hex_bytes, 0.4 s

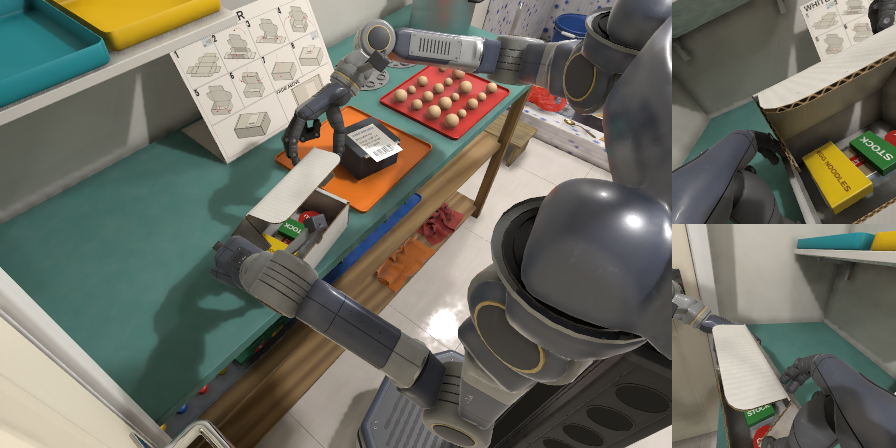R -25 548 630, 2 85 -52, -96 -13 -23, 62, tips 15 10 124, 23 90 125, 6 86 125, -10 40 62, -22 40 56. L -136 647 442, 2 95 32, 81 17 -56, 78, tips 14 -1 124, 24 -95 125, 6 -93 125, -10 -40 65, -21 -40 58. Base. Camera 1544, 1 76 65, 100 -2 0

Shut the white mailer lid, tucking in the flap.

8777D67E3AB3761A2C5AD8008008008008008008008008008008008008008008007ED7FF8017FF8AE7FE331800800800800800800800800800800800800800800800800800800
